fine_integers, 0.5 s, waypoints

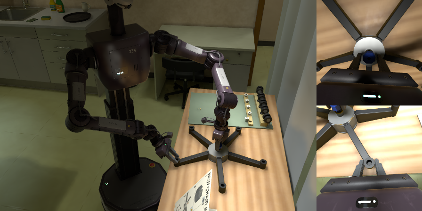R 447 102 46, 40 50 -77, 78 -63 0, 33. L 500 333 79, 1 1 -100, -58 82 0, 47. Base. Camera 1361 -419 1127, -74 35 -58, 45 89 -4
44666,10208,4626,-24366,-11700,-8863,3260,50030,33297,7926,-9511,29838,33,4683,0,0,0

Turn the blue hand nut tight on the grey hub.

44663,10213,4620,-24359,-11727,-8855,2959,50042,33329,7906,-10054,29675,-24,683,-1,3,0
